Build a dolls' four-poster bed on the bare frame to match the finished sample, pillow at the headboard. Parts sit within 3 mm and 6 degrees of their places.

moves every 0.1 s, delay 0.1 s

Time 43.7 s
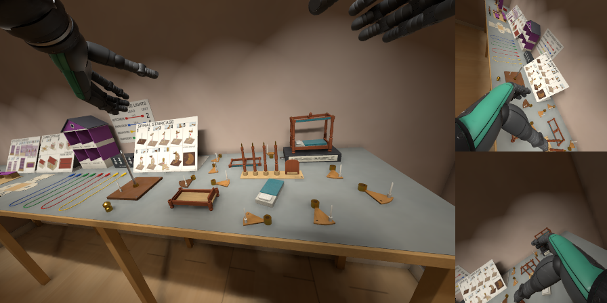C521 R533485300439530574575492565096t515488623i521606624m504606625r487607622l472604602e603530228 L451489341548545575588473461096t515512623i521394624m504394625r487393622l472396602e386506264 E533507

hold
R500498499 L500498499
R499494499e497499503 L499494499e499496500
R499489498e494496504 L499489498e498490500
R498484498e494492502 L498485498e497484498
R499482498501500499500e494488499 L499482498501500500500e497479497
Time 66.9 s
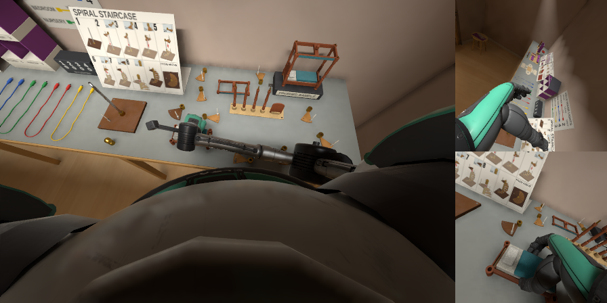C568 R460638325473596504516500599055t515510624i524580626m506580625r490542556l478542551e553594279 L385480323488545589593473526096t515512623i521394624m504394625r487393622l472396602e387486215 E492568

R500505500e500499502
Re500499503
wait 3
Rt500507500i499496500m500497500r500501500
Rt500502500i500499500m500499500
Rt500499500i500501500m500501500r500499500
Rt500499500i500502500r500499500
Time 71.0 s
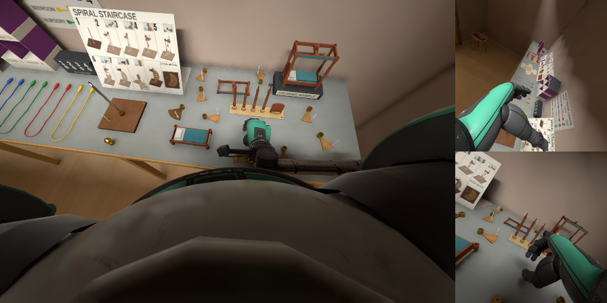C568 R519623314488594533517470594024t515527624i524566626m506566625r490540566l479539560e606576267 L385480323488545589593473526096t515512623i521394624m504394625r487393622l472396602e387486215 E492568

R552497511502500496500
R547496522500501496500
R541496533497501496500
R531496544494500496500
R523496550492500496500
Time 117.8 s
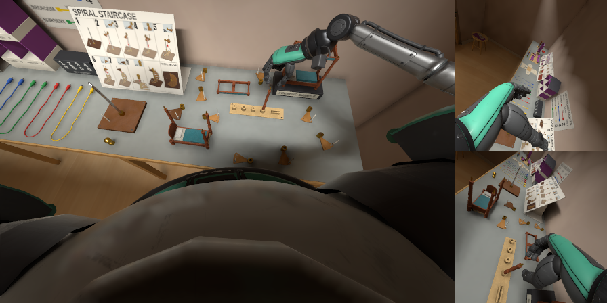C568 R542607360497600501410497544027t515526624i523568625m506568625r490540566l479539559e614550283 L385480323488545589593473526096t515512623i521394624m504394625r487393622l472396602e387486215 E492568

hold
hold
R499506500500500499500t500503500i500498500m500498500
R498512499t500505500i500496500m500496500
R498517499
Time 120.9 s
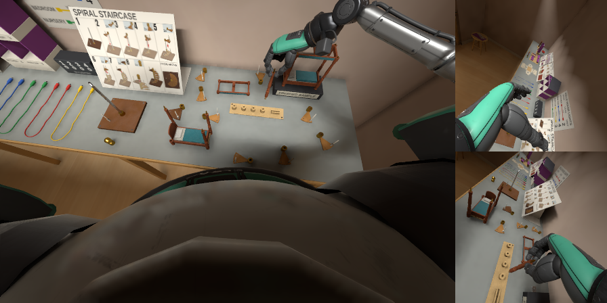C568 R538595359498600501410498543004t516540623i522559624m504558623r490540566l479539560e614547284 L385480323488545589593473526096t515512623i521394624m504394625r487393622l472396602e387486215 E492568

R445491491500499500500
R444497491
R444500489e473508524
R444500487500499500500
R445499485
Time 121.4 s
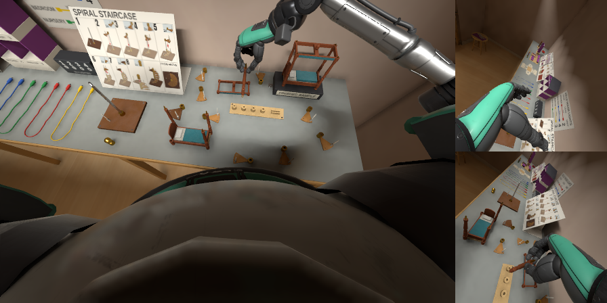C568 R512589354498600501409498542004t516540623i522559624m504558623r490540566l479539560e603551296 L385480323488545589593473526096t515512623i521394624m504394625r487393622l472396602e387486215 E492568

R446500483
R446500480
R447500478500499501500
R449500475
R451500472e464503513
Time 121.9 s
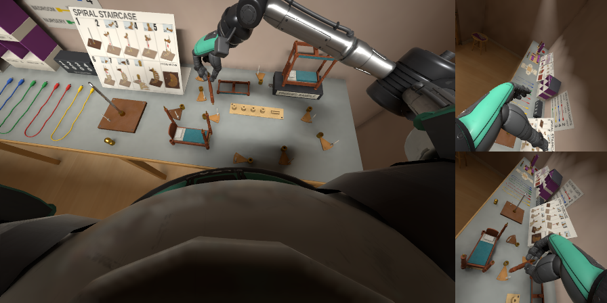C568 R483589345498600500409498541004t516540623i522559624m504558623r490540566l479539560e584556306 L385480323488545589593473526096t515512623i521394624m504394625r487393622l472396602e387486215 E492568

R452500470
R453500468500499500500
R454500467
R455502468
R458507470
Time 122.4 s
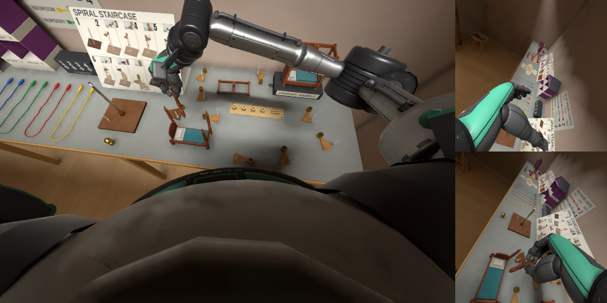C568 R458589329498600500408498540004t516540623i522559624m504558623r490540566l479539560e564558312 L385480323488545589593473526096t515512623i521394624m504394625r487393622l472396602e387486215 E492568

R463515473500499500500
R475526481
R487535490
R497535497e500512494
R500528499
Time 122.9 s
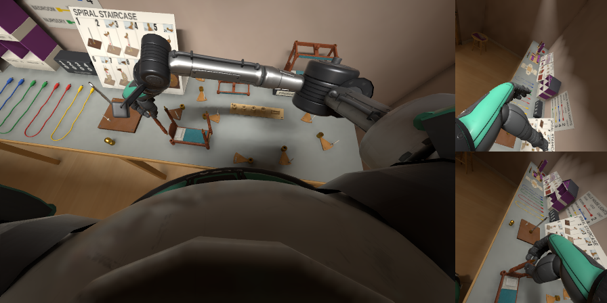C568 R442600317499600499408499539004t516540623i522559624m504558623r490540566l479539560e550564310 L385480323488545589593473526096t515512623i521394624m504394625r487393622l472396602e387486215 E492568

R501516500
R501505500
hold
hold
hold
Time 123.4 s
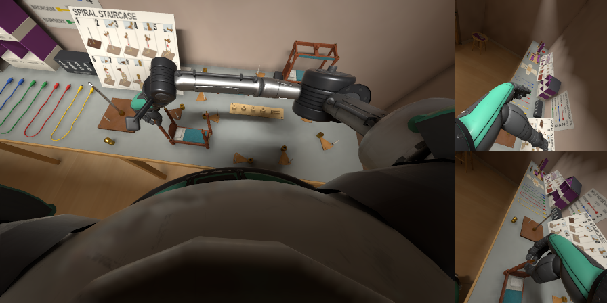C568 R442607317498600500408498539004t516540623i522559624m504558623r490540566l479539560e551566309 L385480323488545589593473526096t515512623i521394624m504394625r487393622l472396602e387486215 E492568

hold
hold
R500499501
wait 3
R500503500
R499507500
R499510499
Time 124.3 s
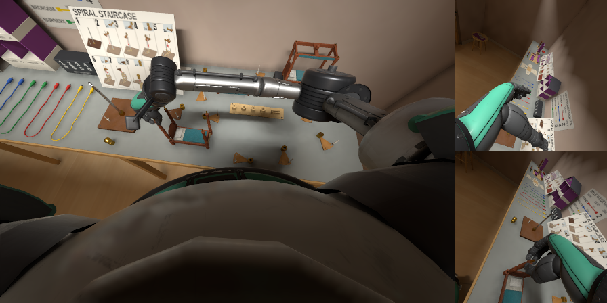C568 R442607317498600500408498539004t516540623i522559624m504558623r490540566l479539560e550566308 L385480323488545589593473526096t515512623i521394624m504394625r487393622l472396602e387486215 E492568

R499509499
R500507499
R500505500
R501503500
hold
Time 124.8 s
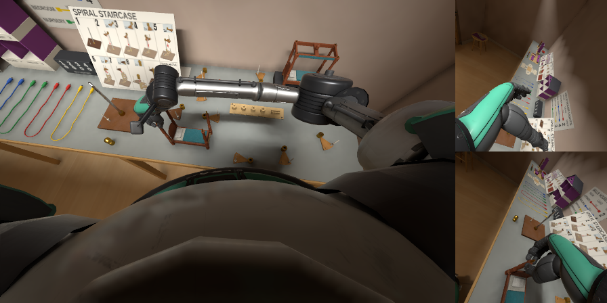C568 R441611317498600500408498539004t516540623i522559624m504558623r490540566l479539560e550568307 L385480323488545589593473526096t515512623i521394624m504394625r487393622l472396602e387486215 E492568

R500500500
hold
R500500500
R500502500
R500505500
R500507500500499500500
